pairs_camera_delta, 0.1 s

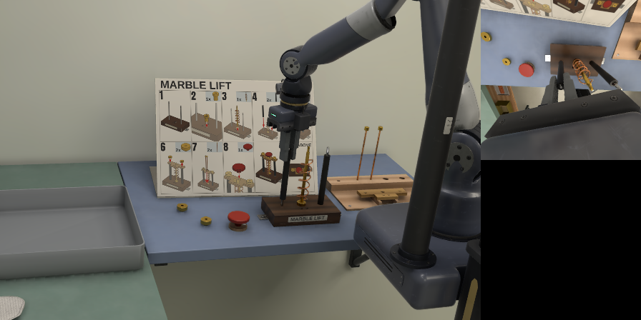R 111 -12 1728, -9 92 38, 81 -16 57, 14. Base. Camera 805, 9 -92 -38

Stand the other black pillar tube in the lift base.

position x=-1 y=+16 z=+7 rotation rx=+0.0 ry=+0.0 rz=+0.1 grip=-14 | base forward=+0 left=+0 turn_left=+0.0
